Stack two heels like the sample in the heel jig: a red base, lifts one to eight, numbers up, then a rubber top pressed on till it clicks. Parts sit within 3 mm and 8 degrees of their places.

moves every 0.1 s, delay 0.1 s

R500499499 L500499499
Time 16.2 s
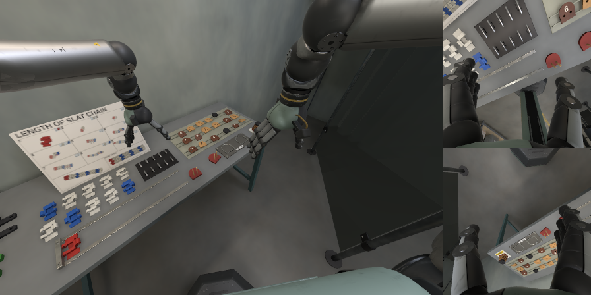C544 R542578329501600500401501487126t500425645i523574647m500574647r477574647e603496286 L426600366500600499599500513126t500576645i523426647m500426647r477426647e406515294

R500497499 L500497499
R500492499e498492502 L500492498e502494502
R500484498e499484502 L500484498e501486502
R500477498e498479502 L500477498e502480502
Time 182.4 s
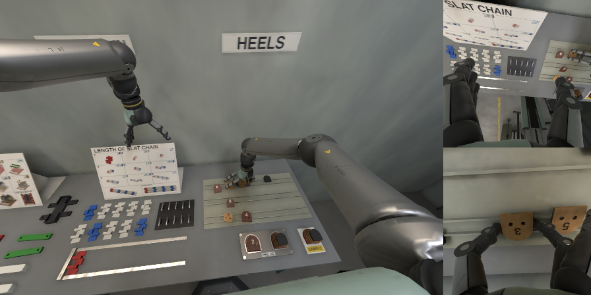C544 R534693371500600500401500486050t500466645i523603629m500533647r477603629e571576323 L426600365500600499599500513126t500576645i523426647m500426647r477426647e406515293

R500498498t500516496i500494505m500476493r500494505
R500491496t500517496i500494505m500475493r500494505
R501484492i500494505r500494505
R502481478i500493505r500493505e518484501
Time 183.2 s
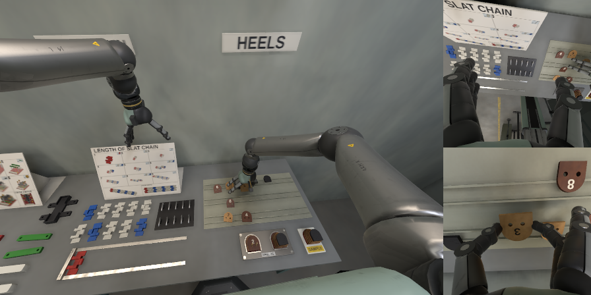C544 R534684356500600501401500487047t500466644i523589640m500531646r477589640e584569321 L426599365500600499599500513126t500576645i523426647m500426647r477426647e406514293

R502493444i500497502r500494503e521498492
R502494444i500499500r500495503e517498493
R502494444500501500500e515501493
R502493444i500499500r500496502e514503493
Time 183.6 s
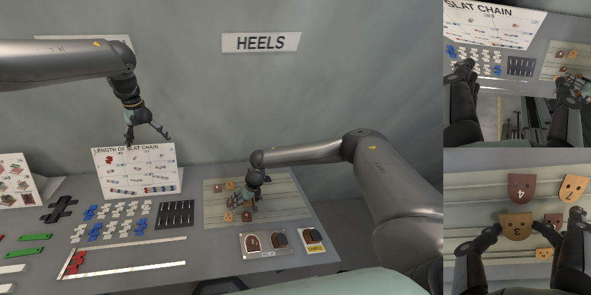C544 R535681333500600500401500488047t500466644i523586642m500531646r477582643e594568317 L426600365500600499599500513126t500576645i523426647m500426647r477426647e406515294

R503493444i500496502r500499500e509502495
R503494446
R502496449499501500500t500517496i500495502r500499500
R501498461
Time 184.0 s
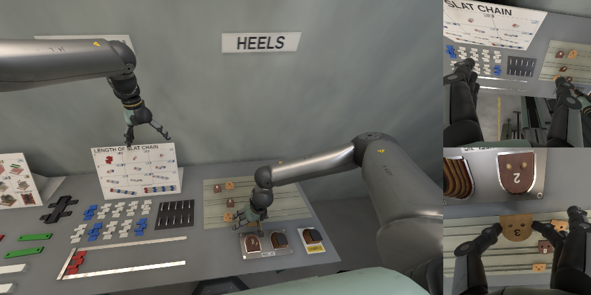C544 R536679309500600501401500489047t500466644i523583643m500531646r477579645e599569315 L426599365500600499599500513126t500576645i523426647m500426647r477426647e406515294

R501500475i500497501
R500501487i500497501
hold
hold
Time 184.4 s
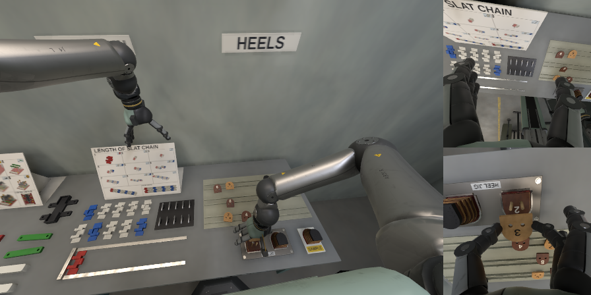C544 R536678297500600500401500489047t500467644i523579644m500531646r477578645e599572314 L426600365500600499599500513126t500576645i523426647m500426647r477426647e406515294

hold
R501500494
R501501489501500501500
R501501486
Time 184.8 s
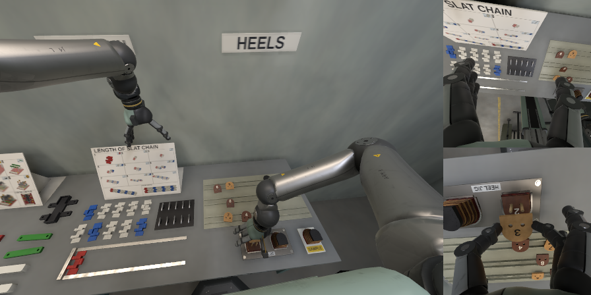C544 R536679296500600500401500489047t500467644i523578645m500531646r477578645e599573314 L426600365500600499599500513126t500576645i523426647m500426647r477426647e406515294

R500501486501500501500
R500502492
R500503497
R500503499
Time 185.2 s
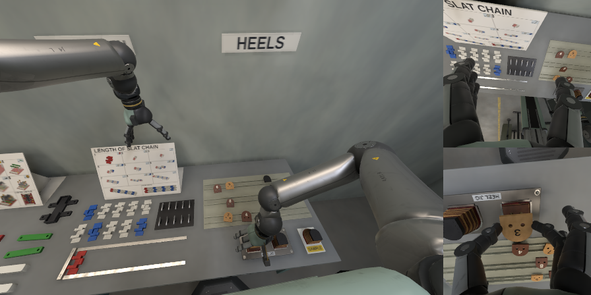C544 R536680292498600502401499489047t500467644i523578645m500531646r477578645e600575313 L426600365500600499599500513126t500576645i523426647m500426647r477426647e406515294

R500503499
R500503499
R500503499
hold
